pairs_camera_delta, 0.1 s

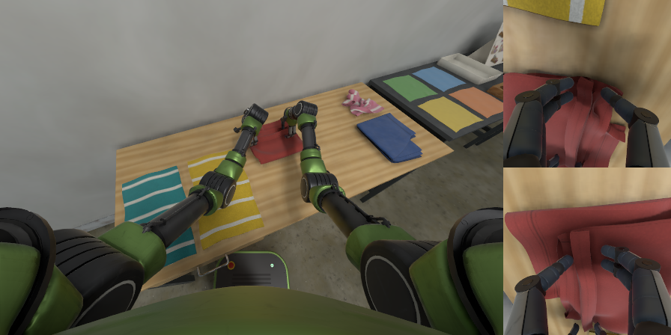R 192 -204 945, -5 43 90, 40 84 -38, 40, tips 0 -29 146, 12 28 146, -12 28 146. L -11 -149 913, 0 53 85, -44 -76 47, 40, tips 0 29 146, 12 -28 147, -12 -28 147. Base. Head 0 57. Camera 1530, 0 -54 -84

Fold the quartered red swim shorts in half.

R: position x=-4 y=+0 z=+1 rotation rx=+5.5 ry=-2.4 rz=+0.9 grip=-1 thumb thumb_x=+0 thumb_y=+0 thumb_z=+0 index index_x=+0 index_y=+1 index_z=+0 middle middle_x=+0 middle_y=+0 middle_z=+0 | L: position x=+4 y=+2 z=+2 rotation rx=+6.5 ry=-2.1 rz=+1.4 grip=+1 thumb thumb_x=+0 thumb_y=+0 thumb_z=+0 index index_x=+0 index_y=+0 index_z=-1 middle middle_x=+0 middle_y=+0 middle_z=-1 | base forward=+0 left=+0 turn_left=+0.0
